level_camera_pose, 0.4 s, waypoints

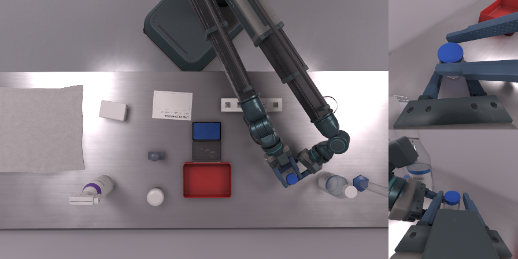R 350 1027 -189, 53 33 -78, -83 0 -56, 50. L 347 1090 -193, -54 59 -59, -74 0 67, 45. Camera 1108, 0 100 -1, 100 0 0
R587757203553533422417500444050 L587772202446559441426500567045

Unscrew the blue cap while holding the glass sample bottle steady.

R587757203549533419414500449020 L587772202446560441426500567019
